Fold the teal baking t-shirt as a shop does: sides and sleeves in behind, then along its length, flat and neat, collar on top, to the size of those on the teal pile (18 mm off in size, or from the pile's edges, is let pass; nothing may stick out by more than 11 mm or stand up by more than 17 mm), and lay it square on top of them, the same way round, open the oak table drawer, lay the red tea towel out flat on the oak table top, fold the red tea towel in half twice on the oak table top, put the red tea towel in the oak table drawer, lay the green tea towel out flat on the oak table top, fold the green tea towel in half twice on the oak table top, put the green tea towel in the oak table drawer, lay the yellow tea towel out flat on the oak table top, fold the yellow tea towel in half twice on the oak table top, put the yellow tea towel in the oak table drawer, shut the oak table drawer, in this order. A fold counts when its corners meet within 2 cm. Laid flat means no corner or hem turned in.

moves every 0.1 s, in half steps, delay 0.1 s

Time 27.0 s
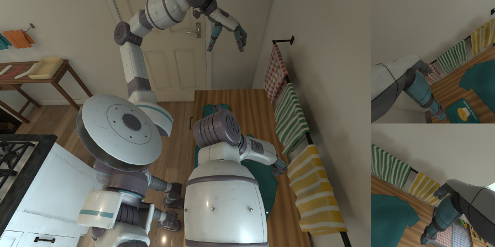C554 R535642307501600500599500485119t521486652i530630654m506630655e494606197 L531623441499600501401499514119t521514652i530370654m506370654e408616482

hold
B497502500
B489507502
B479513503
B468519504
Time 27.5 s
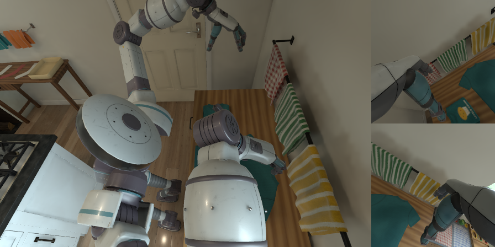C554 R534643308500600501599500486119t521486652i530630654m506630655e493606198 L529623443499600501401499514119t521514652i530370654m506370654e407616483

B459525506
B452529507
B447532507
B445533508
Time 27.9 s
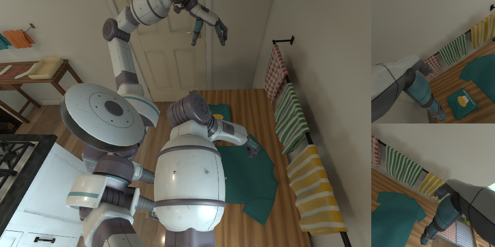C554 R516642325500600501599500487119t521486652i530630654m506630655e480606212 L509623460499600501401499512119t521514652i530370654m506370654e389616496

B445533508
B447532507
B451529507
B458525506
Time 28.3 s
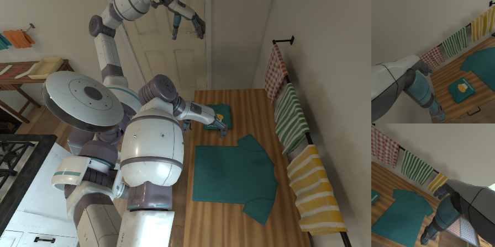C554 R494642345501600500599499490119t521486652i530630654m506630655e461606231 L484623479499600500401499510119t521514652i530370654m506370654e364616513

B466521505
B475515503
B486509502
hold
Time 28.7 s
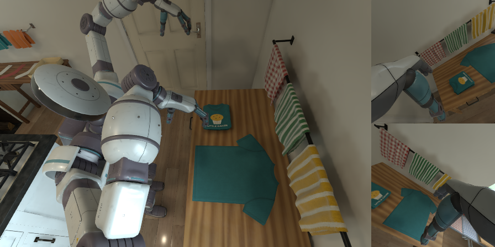C554 R481642357501600500600499491119t521486652i530630654m506630655e449606244 L469623491500600500400500509119t521514652i530370654m506370654e347616524

hold
hold
hold
hold
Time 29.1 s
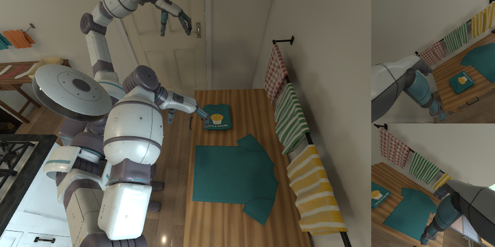C554 R483643356500600501600500491119t521486652i530630654m506630655e448606244 L471623490499600501400499509119t521514652i530370654m506370654e346616524

hold
hold
hold
hold
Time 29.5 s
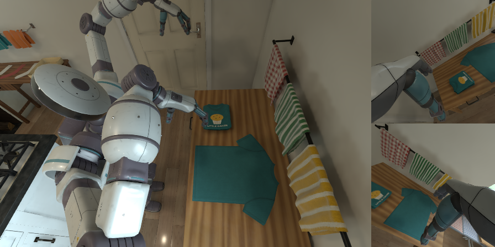C554 R482642357501600500600499491119t521486652i530630654m506630655e448606245 L470623491499600500400499509119t521514652i530370654m506370654e346616524

hold
R499504502502500501500
R496514507504502505500
R494526510507504512500e507510500
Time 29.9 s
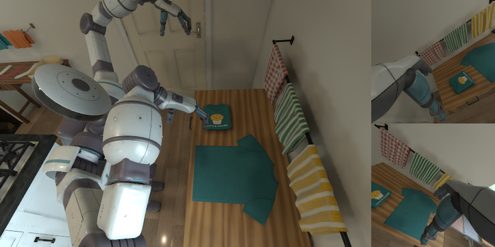C554 R482643357500600501600500491119t521486652i530630654m506630655e448606244 L470623491499600501400499509119t521514652i530370654m506370654e346616524

R492538512512506518500e504514493
R489548517516508522500e508522491
R483556520519510526500e513528494
R475562527523512531500e514532493
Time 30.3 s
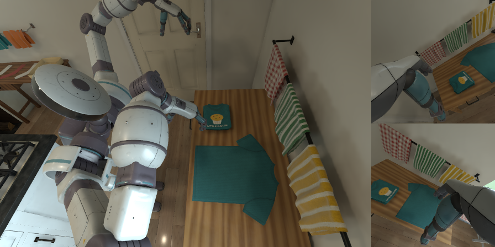C554 R478654361484598513597518486119t521486652i530630654m506630655e450611244 L470623491499600501400499509119t521514652i530370654m506370654e346616524

R468568534527516539500e515540491
R461568542528518544500e519544493
R457564548530520550500e520546494
R452554557534524555500e519546496
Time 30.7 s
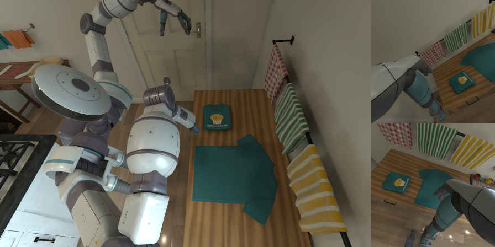C554 R469667371458583536584551481119t521486652i530630654m506630654e454619242 L470623491499600501400499509119t521514652i530370654m506370654e346616524

R447542564534526558500e521550497
R448526569535526560500e523554501
R452514574535530563500e522554500
R460506574535536568500e519556500
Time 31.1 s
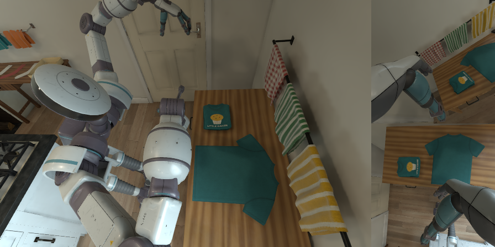C554 R458672385439552560555582484119t521486652i530630654m506630654e458627243 L470623491499600501400499509119t521514652i530370654m506370654e346616524

R471498571533540574500e519564500
R486490570530542579500e519568500
R504488567525546583500e519568503
R521494563520552587500e517570504
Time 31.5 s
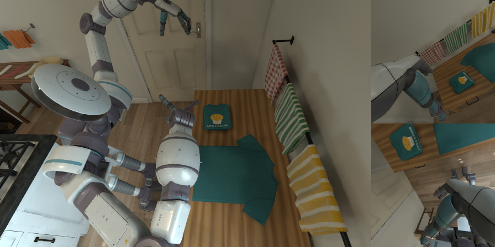C554 R453669402446502584500600497119t521486652i530630654m506630654e463639243 L470623491499600501400499509119t521514652i530370654m506370654e346616524

R540502556515554591500e513572501
R558508550514554592500e511570502
R574518543511556590500e509572504
R586522536509556589500e508572505
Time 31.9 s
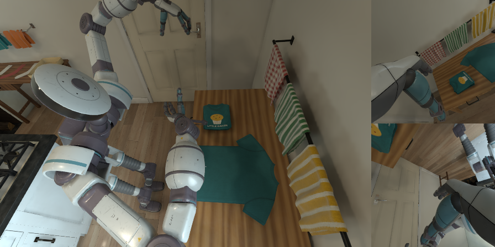C554 R466669414494471595440578520119t521486652i530630654m506630654e466653245 L470623491499600501400499509119t521514652i530370654m506370654e345616524

R599520528509556586500e507568507
R607524519507556581500e505566510
R608532510505556577500
R603544499502554575500
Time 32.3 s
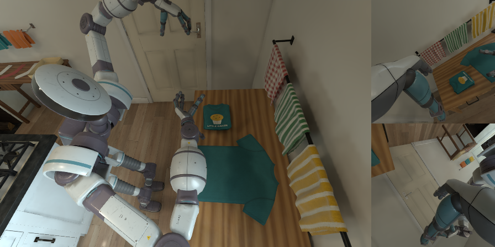C554 R490674419549479584421530553119t521486652i530630654m506630654e468667247 L470623491499600501400499509119t521514652i530370654m506370654e346616524

R592562490499550575500e501560513
R579576484496548573500e501560513
R563590479491546573500e500558514
R547596475490542572500e499556513
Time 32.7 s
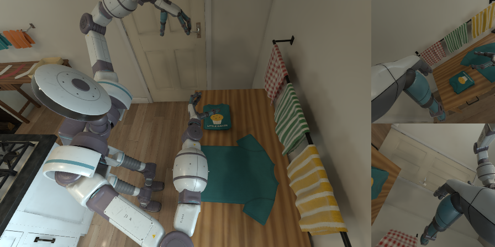C554 R510690416578517560440491580119t521486652i530630654m506630654e469679250 L470623491499600501400499509119t521514652i530370654m506370654e346616524

R527598472488536571500e496554514
R507602471486532567500e494552513
R491596470483530563500e496546514
R479592470482526562500e496542514
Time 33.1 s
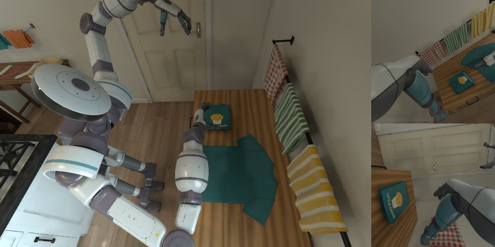C554 R514714409570561537473476593119t521486652i530630654m506630654e468690252 L470623491499600501400499509119t521514652i530370654m506370654e346616524

R468584472482522557500e496540514
R460574474483518553500e495536511
R454564475482514550500e495532511
R451552476484510547500e494528510
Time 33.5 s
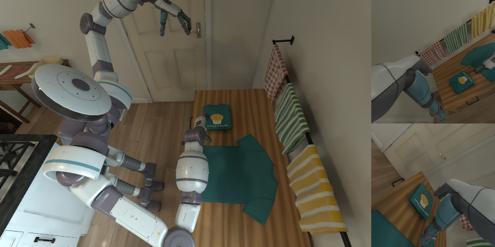C554 R505733402542589518497482598119t521486652i530630654m506630654e466699255 L470623491499600500400499509119t521514652i530370654m506370654e346616524

R453544477486508541500e495526508
R456538479484508535500e497522508
R459528483488506530500e497518508
R464520486489504524500e496516507
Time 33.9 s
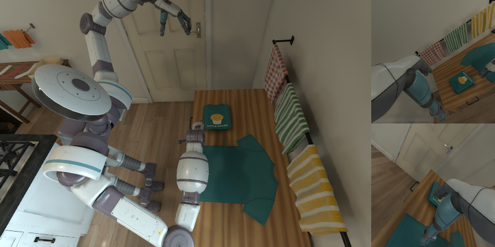C554 R494742396515599506507493599119t521486652i530630654m506630654e465705257 L470623491499600501400499509119t521514652i530370654m506370654e346616524

R470516488491502521500e497514508
R479510491492500516500e500508504
R487508494495500511500
R492504497
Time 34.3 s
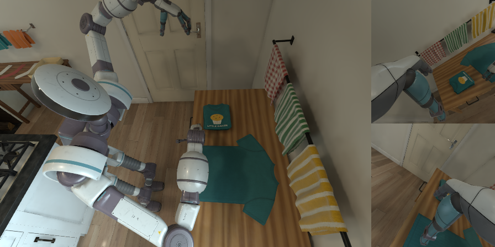C554 R487746394502600500509499600119t521486652i530630654m506630654e464708258 L470623491499600501400499509119t521514652i530370654m506370654e346616524

hold
R500500500
hold
hold
Rt500501500i500499500 L513510491500504500500t500499500i500501500m500501500
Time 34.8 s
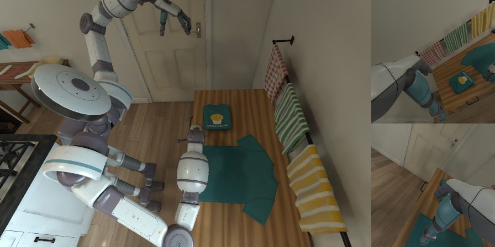C554 R487746393500600500509500600119t521486652i530630654m506630654e464709258 L470623491499600501400499509119t521514652i530370654m506370654e346616524

R500502500t500506502i500496501m500498500 L527520480500510500500m500502500
R502506501t500501500i500499500 L547534468500514500500t500495501i500504501m500504500
R502508501t500503501i500498501m500495500 L558542461500518500500t500497501m500501500
R502506501t500502501i500497501m500499500 L561548456500520500500t500497501i500503501
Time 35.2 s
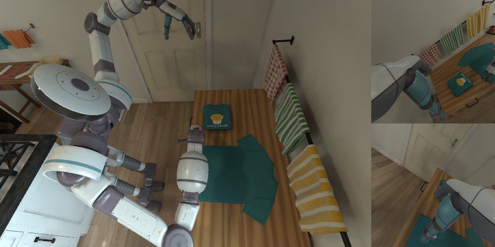C554 R487747394500600500509500600118t521489653i530628654m506628654e464709258 L479629484499600501402499519116t522510653i530374654m506373654e355618528

R500504500t500510503i500492502m500498501 L561548456500520500500t500497500i500503500m500502500
R500504500t500502500i500499500m500499500 L559548457498520499500t500498500i500501500m500501500e565514513
R500506500t500502500i500499499m500495500 L556548457498520499500t500492502i500504501m500503500
R500506500t500499499i500499499 L555550459498520499500t500498500i500501500
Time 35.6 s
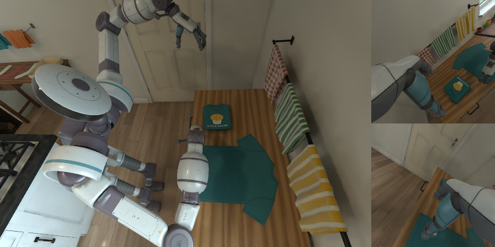C554 R487748394500600500509500600109t522495654i530623655m506625655e464710258 L491640475499600501406499533111t522506653i530377655m506374654e370620531

R500506500t500502500i500497500m500495500 L556552460498520499500t500497500i500504500m500505500
R499506502t500503500i500496500m500495500 L556552460499520497500m500505500
R499504502t500503500i500496500m500495500 L556552460499520497500t500498499i500503499m500505500
R500504500i500496500m500495500 L555552459498520499500t500498500i500501500m500501500
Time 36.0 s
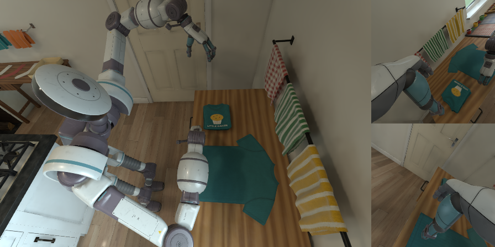C554 R487749394500600500509500600101t522497654i530619655m506619655e464710258 L502650467499600501411499546103t522503653i530381655m506379654e381622532

R500506500t500504500i500496500m500495500 L554554461498520499500t500489501i500506501m500504500
R500506500t500502500i500496500m500495500 L553554463499520497500t500498500i500502500m500502500
R500504500t500504500i500496500m500495500 L553554463498518499500t500498500i500503500m500505500
R500504500t500506500i500496500m500495500 L553556463498518499500i500502499m500505500
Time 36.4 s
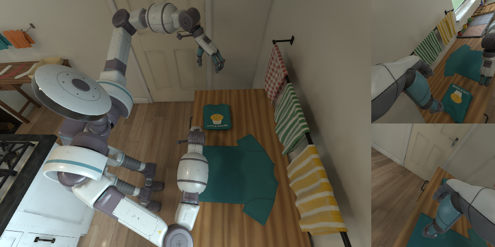C554 R487750394500600500509500600092t522501654i530613655m506613655e463711258 L513662458499600501419499559093t522497654i530385655m506382654e393619529

R500506500t500509500i500496500m500495500 L551556461499520497500t500493500i500503500m500503500
R500506500t500507499i500496500m500495500 L550556463499520497500t499500500i500499500
R500506500t500502499i500496500m500495500 L552556464498520499500t500498500i500502500m500503500
R500506500t500502500i500496500m500495500 L550558466498520499500t500499500m500501500
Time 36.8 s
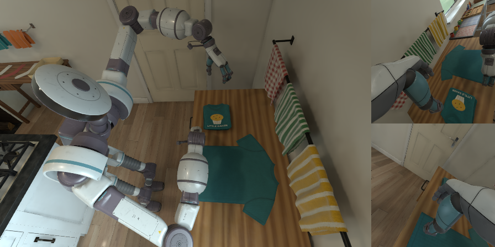C554 R487751394500600500509500600078t522509653i530609655m506607655e463712258 L524674450499600501429498570089t521495654i530386655m506386654e407615525

R500506500t499504500i500496500m500495500 L549560465498520499500t500488500i500508500m500504500
R500504500i500496500m500496500 L549560465499520497500t500500499i500501500
R500504500t500504500i500496500m500496500 L549560465499520497500t500499500i500503500m500505500
R500506500t500504500i500496500m500496500 L546560465498520499500t500501500i500503500m500505500
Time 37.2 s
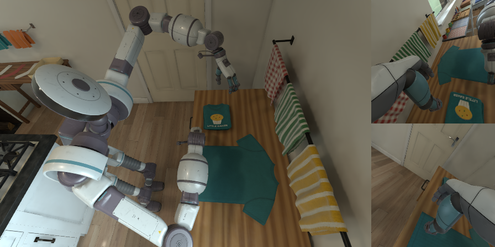C554 R487753394500600500509500600068t521513653i530603655m506601655e463712258 L536689442499600501442499581081t521492653i530391655m506390654e426616518

R499506502t500504500i500495500m500496500 L546560465498520499500t500493500i500505500m500502500
R501506503t500504500i500495500 L545560467499520497500t501481499i500511500m500504500
R502506501t500504500i500495500m500497500 L545560467499520497500t500500499i500501500
R500506500t500504500 L544562469498520499500t500502500i500502500m500505500
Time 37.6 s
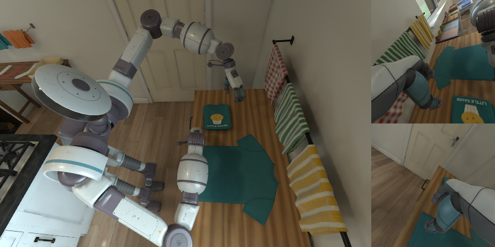C554 R487754394500600500509500600060t521517653i529598655m506597655e463713258 L544700435499600501453499588063t522480653i530399655m506394654e437619513

R500504500t500506499i500495499m500497499 L544564469500520500500t500498500i500504500m500502500e567526462
R500504500t501517497i500488498m500493498 L544564469500518500500t500487499i500509499m500503499
R500506500t500501500i500497500m500497500 L543562466499518497500t500499500i500501500m500502500
Rt500499501m500500501 L542564468499520497500t499502500i501500500m500505500
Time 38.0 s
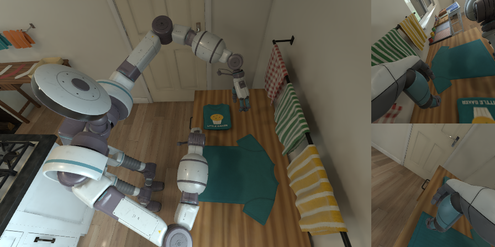C554 R487755394500600500509500600040t522529652i529588654m506591653e462714259 L555716427499600500468499595054t522476653i530404654m506399654e456627503

R500504500t500501501i500499501m500499501 L541564469498520499500t500498500i500503500m500501500e557562467
R500506500t500499500i501500500m500499500 L540566471500520500500t501485498i500511498m500503499e557564463
R500508500t500503500i500498500m500498500 L539570473501520498500t500499500i500502500m500502500
R502504501t500499500m500498500 L538568470499520497500t500501501i500501501m500504501
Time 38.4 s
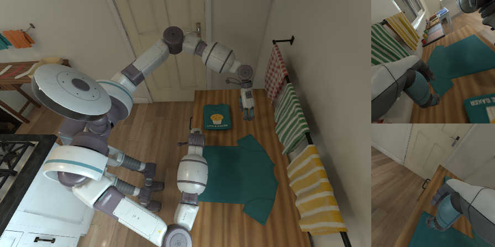C554 R487757394500600500509500600043t522526653i530589654m506591654e462714259 L564730421499600500484500599045t522471652i530410653m506402654e468640494

R500504500t500501500i500499500 L536570473500520500500t499503501i500500501m500504501
R499506502t500501500i500499500m500499500 L535572475500520500500t500498500i500503500m500505500
R500506500t500508499i500495499m500498499 L535572472501520498500t500496500i500504500m500505500
R500506500t500502500i500498500m500498500 L532566476501518498500i500503500m500505500e537568450
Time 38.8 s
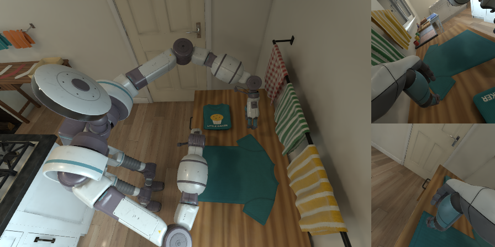C554 R487758395500600500509500600039t522529653i530587654m506589654e462715259 L571746415499600500499500600044t522473653i530411655m506408654e479653482

R500504500t500504500i500497500 L527556480501514498500t500497500i500503500m500505500e530564457
Rt501510498i500493499m500496499 L518546488501510498500i500503500m500501500e522546466
R499502502t500499500i500500501m500499500 L511530490501508498500t501490498i500508499m500503499e516524472
Rt499496501i500502501 L507512497t499500500i500501500m500501500
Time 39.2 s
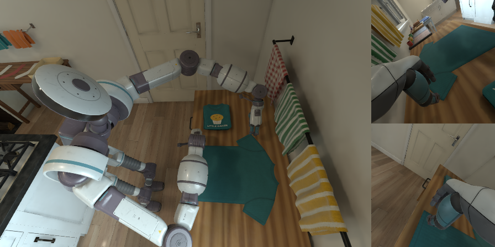C554 R487758395500600500509500600027t522536652i530582654m506586654e462715259 L575755411499600500508500600038t522471653i530414655m506411654e484662475

Ri500504501 L502504497t500498500i500501500m500502500
L500502500500500500500t499504501i500496500
L500500500i500498500
hold
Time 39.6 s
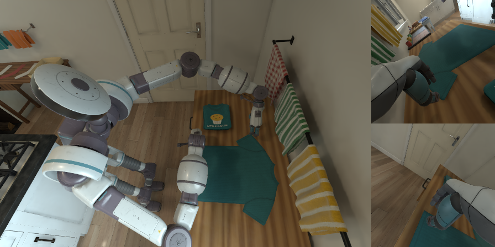C554 R487758395500600500509500600036t521530653i530586655m506586654e461715259 L576756411500600500509500600034t521469653i530415654m506413654e485664473

L499496502
L491484511500496500500
L480466520500494500500
L468444534500492500500
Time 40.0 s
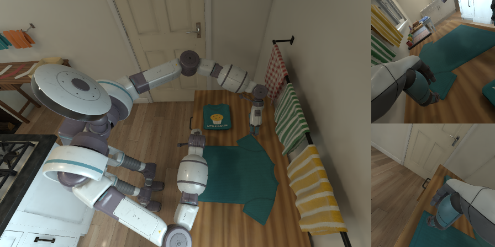C554 R487758394500600500509500600036t521530653i530586655m506586654e461715259 L575754412500600501507500600036t521470653i530414654m506413654e484662475

L457430544500488500500
L454426549498486499500
L450430551497486501500
L449440553499486502500
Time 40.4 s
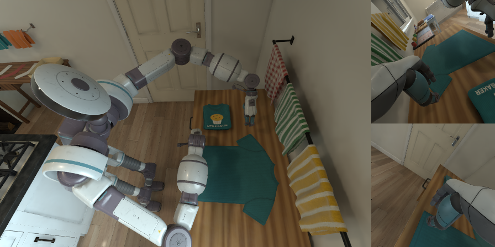C554 R487758395500600500509500600036t521530653i530586655m506586654e461715259 L566740422501600500498500600036t521470653i530414654m506413654e474652490

L451448554501486503500
L450452556499486502500
L446454558499484502500
R500500500 L445456560499484502500
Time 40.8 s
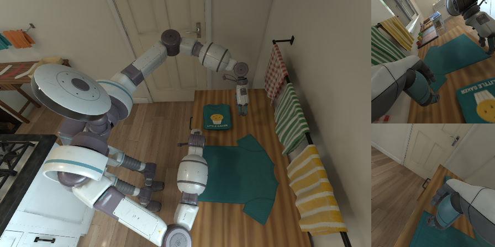C554 R487758395500600500509500600036t521530653i530586655m506586654e461715259 L554727435500600500485500599036t521470653i530414654m506413654e455644508

L445458560499484502500
L444460561501484503500
L443460563501484503500
L440462564500484500500
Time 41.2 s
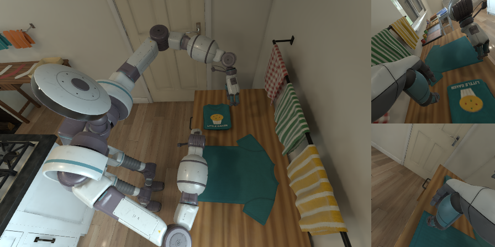C554 R487758395500600500509500600036t521530653i530586655m506586654e461715259 L543719447500600500475500597036t521470653i530414654m506413654e442642518

L439464565500484500500
L438466567501484503500
L438468567501484503500
L437474569499482502500
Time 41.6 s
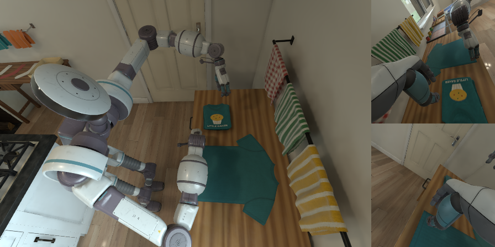C554 R487758395500600500509500600036t521530653i530586655m506586654e461715259 L530711461500600500463500593036t521470653i530414654m506413654e423646529

L435476572499482502500
L434478574501484503500
L434482574502484501500
L440488568502486501500
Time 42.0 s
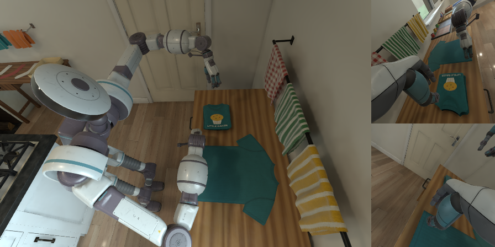C554 R487758395500600500509500600036t521530653i530586655m506586654e461715259 L514705479501600500449500586036t521470653i530414654m506413654e397662537

L447492561501488503500
L459494545501490503500
L472496532501494503500
L486498517
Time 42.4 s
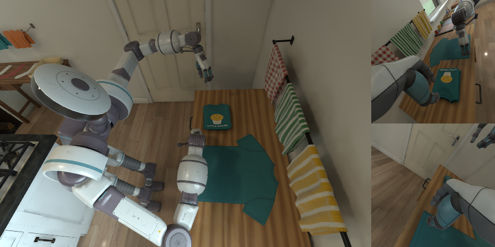C554 R487758395500600500509500600036t521530653i530586655m506586654e461715259 L505704488500600500443500582036t521470653i530414654m506413654e388672538

hold
hold
hold
hold
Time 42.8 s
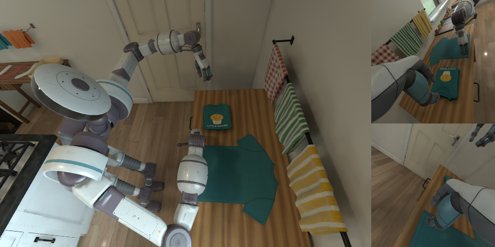C554 R487758395500600500509500600036t521530653i530586655m506586654e461715259 L504704490499600500443500582036t521470653i530414654m506413654e386673538

hold
L501502503
L500504504500498500500
L500506504498498499500
L500506507
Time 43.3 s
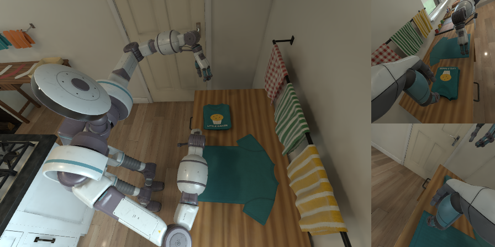C554 R487758395500600500509500600036t521530653i530586655m506586654e461715259 L504704490499600500442500582036t521470653i530414654m506413654e386673538

L499506509e498512499
L500508507497500501500e498514499
L502510508e498514499
L502512511e498514499
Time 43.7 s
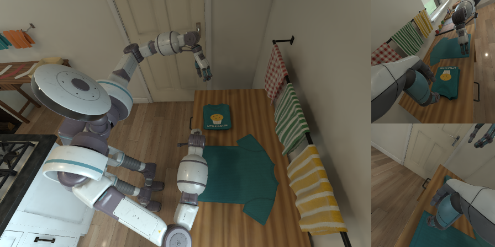C554 R487758395500600500509500600036t521530653i530586655m506586654e461715259 L504706492500600498442501582036t521470653i530414654m506413654e385676538

L501512513498498499500e497518498
L500514512496498500500e497516498
L501514510e497518498
L502518511497500501500e499520497
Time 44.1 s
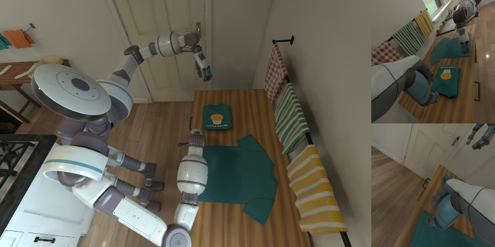C554 R487758395500600500509500600036t521530653i530586655m506586654e461715259 L504709495500600496442503581036t521470653i530414654m506413654e385680537

L503518509496500500500e502520497
L505520508496500500500e502522497
L505522508496502500500e505522496
L506524506496502500500e503526495
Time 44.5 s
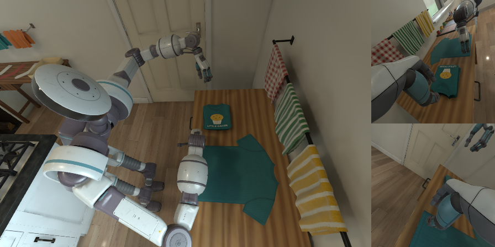C554 R487758395500600500509500600036t521530653i530586655m506586654e461715259 L505713496500600493442506581036t521470653i530414654m506413654e385685537

L507524504496502500500e506526494
L508526503496502500500e507532493
L510526499494502498500e510532492
L511528498494502498500e510530492
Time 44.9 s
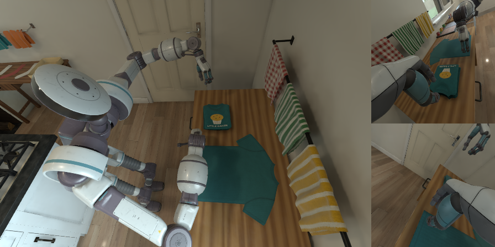C554 R487758395500600500509500600036t521530653i530586655m506586654e461715259 L506718497500599490443509582036t521470653i530414654m506413654e386689536

L512530496496504500500e515530491
L515530491496504500500e518530490
L518530488494504498500e519532489
L519528486494506498500e522534488
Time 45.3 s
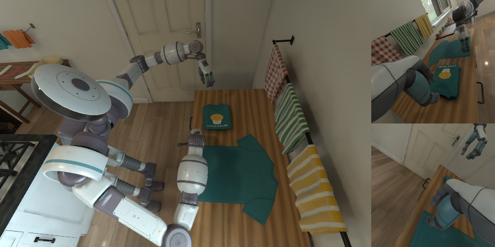C554 R487758395500600500509500600036t521530653i530586655m506586654e461715259 L509724495500599486445512583036t521470653i530414654m506413654e389696534

L519528481494506498500e525532487
L522530476494506498500e526532486
L525526473494508498500e531530485
L527528470494508498500e534528484
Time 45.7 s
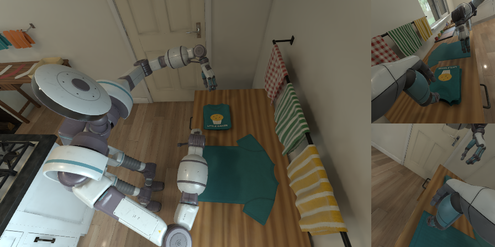C554 R487758395500600500509500600036t521530653i530586655m506586654e461715259 L514730491500598481450517585036t521470653i530414654m506413654e395702531

L528526468494508498500e537526483
L528522463495510497500
L530520460497510498500
L533518457497512498500e544518480
